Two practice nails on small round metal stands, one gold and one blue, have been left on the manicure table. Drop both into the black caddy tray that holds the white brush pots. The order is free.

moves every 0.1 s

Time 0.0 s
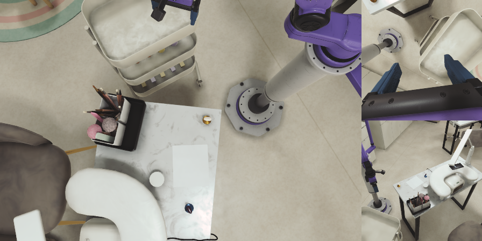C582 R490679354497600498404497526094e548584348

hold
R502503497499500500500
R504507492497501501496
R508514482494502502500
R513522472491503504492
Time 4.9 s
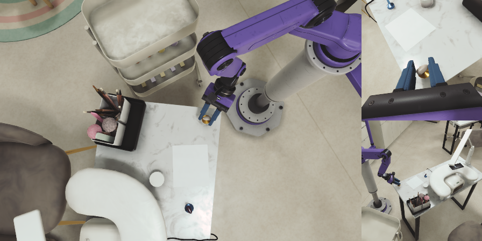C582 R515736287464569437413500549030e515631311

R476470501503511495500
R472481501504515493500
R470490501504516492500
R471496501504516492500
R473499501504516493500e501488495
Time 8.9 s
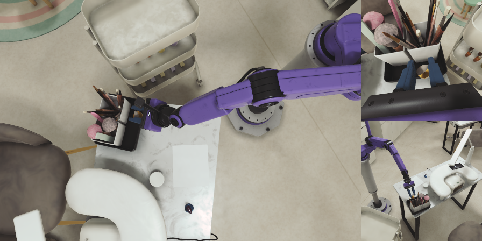C582 R454723291428568514520500598030e539633290

R484510501e484509502
R485516501500499500500e481513501
R490521501e485517501
R495524501
R498525500
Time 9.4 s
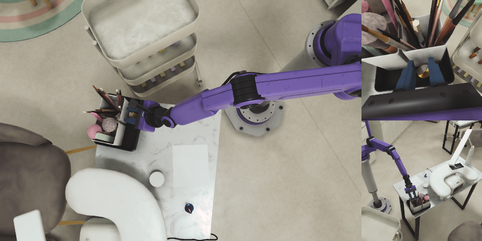C582 R447734291428568513519500598030e531641291

R500521500
R500514500500500500513
R500507500
hold
hold
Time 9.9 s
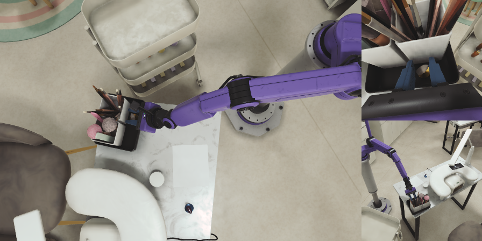C582 R447739291428568513519500598043e530648290

hold
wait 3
R502494500
R505486499
R509474496
R513467492500498500503e509464496
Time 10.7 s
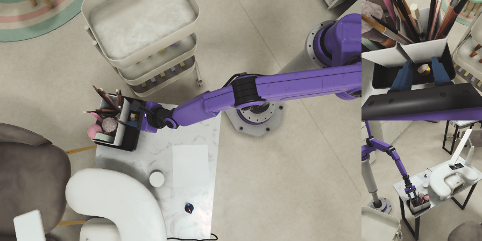C582 R449735291428568513518500598043e532641290

R520473481500495500500e510465491
R527485468500493500506e512474484
R529495460500491501500e510483479
R529501458500490501503e507489478
R529504457500490501500e506493477
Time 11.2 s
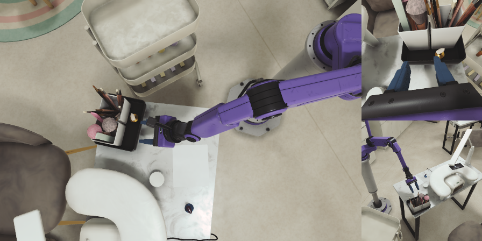C582 R464725273426567503504500600052e538628281

R529505457500490501503e507496476
R529505457500490501500e508497476
R529504457500490501504e511499476
R529504457500490500500e512500476
R530504457500490500503e514501476
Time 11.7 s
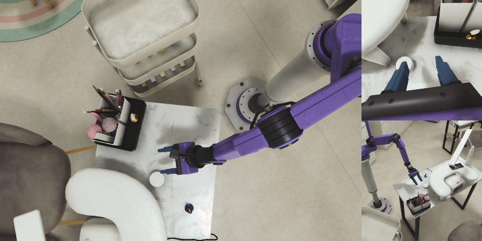C582 R480727249426566489485500599059e543627268

R530504457500490501500e515502476
R530505457499490501503e515503476
R529505457499490501500
R529504458500490501500
R528504460500490501500
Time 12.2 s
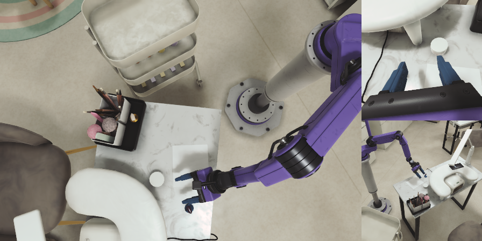C582 R496730225428565474467500594065e553629255

R525503464500491500503e514504482
R518502474500493500500e508502486
R511501485500496500500e504501491
R505501493
hold
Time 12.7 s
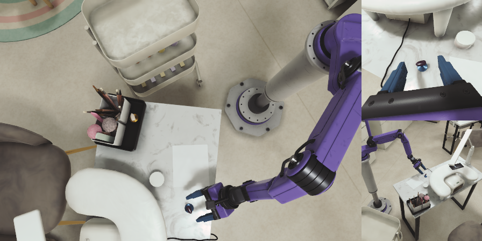C582 R505731213431564467457500590068e558630248

R500500500
hold
R500501500500500500496
R497504498
R494509496500500500488
R492514494
R490517492500500500496
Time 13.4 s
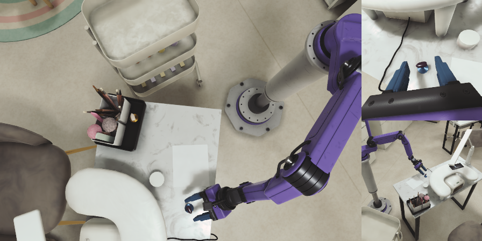C582 R503735211431564467457500590056e556634247

R491515493
R494511495
R496507497
R498504499500500500460
R499501499500500500460
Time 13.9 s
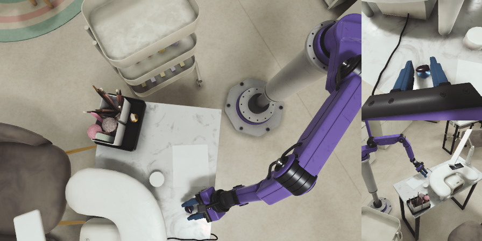C582 R500740209431564467457500590037e554641247

R499501500500500500473
hold
R500501500
hold
hold
R499494501
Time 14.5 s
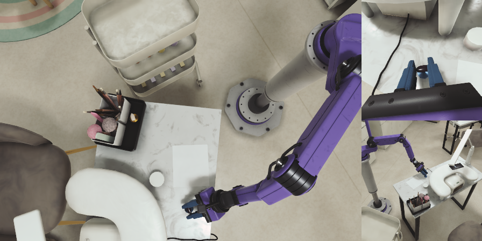C582 R499740208431564467457500590027e554641247

R498485503
R493471508500501500500
R487463515500503500500
R478469527500506500500
R471481537500509500500
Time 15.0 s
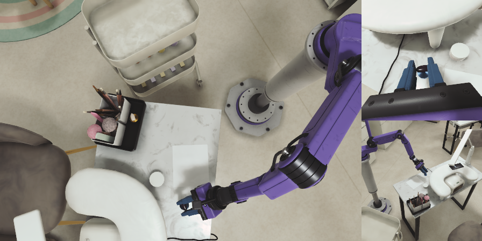C582 R494726216429564470461500592027e552627253

R466491543500512500500
R466497545500513500500
R465499546500513501500
R466499545500513501500
R466499545500513500500
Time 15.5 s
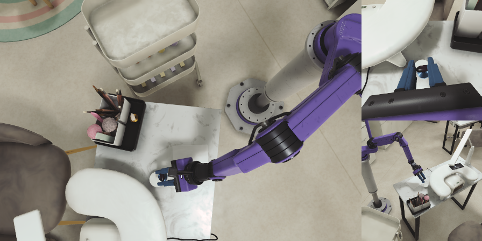C582 R475723240424564488484500599027e541625264

R466499545500513500500
R465499546500512500500
R466499545500512500500
R469499543500512500500
R472499538500511500500
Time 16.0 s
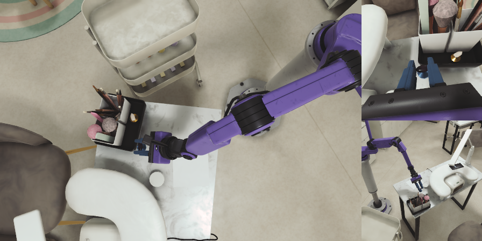C582 R456723265424564506508500600027e529627276

R478499528500508500500
R487499518500505500500
R494499508
hold
R500500500
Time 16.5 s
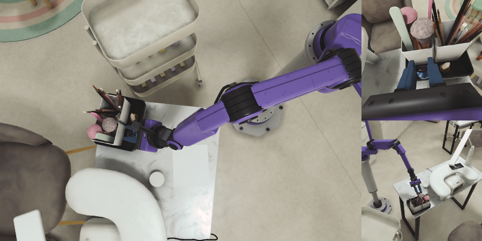C582 R449722274424564512516500599027e525628281

hold
R499501500
R493504501500501500500
R487509503
R488515502
R492521500
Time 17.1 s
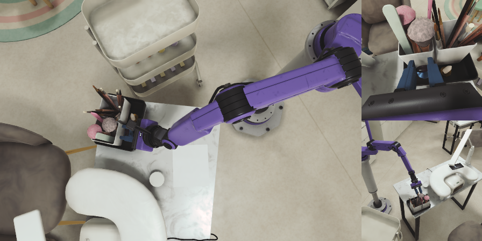C582 R445727275425564513517500599027e523633281

R496525500
R499525500
R501520500
R500514500500500500513
R500507500
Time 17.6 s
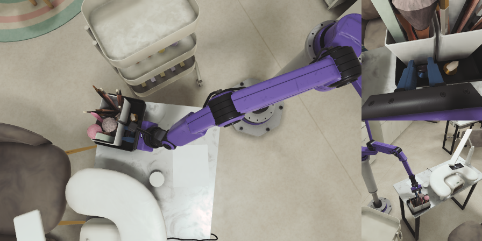C582 R444738275424564513517500599027e520644281

hold
hold
hold
hold
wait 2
R501495500
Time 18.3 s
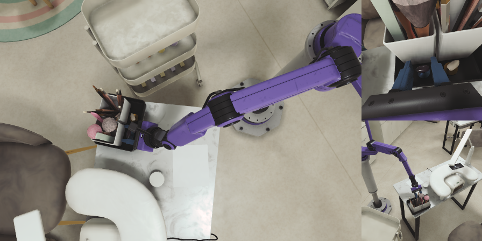C582 R444738275425564513517500599040e520644281

R503489499
R507479499
R510469498500500500511
R517464497
R523465496500500500525
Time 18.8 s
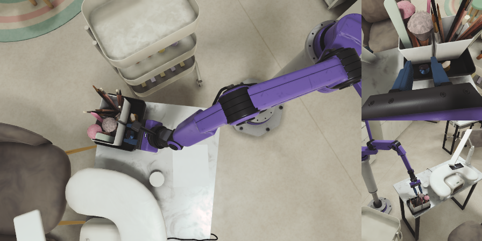C582 R451723274424564513517500599045e525631280

R526470495
R526477496500500500509
R520485497
R512491498
R506496499
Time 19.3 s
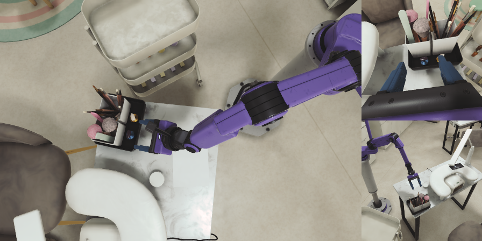C582 R461714272424564512516500599070e533618279

hold
hold
hold
hold
hold
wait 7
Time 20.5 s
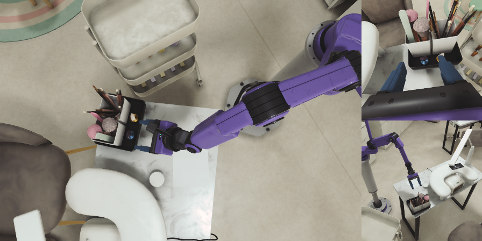C582 R462714272424564512516500599070e534617278

hold
hold
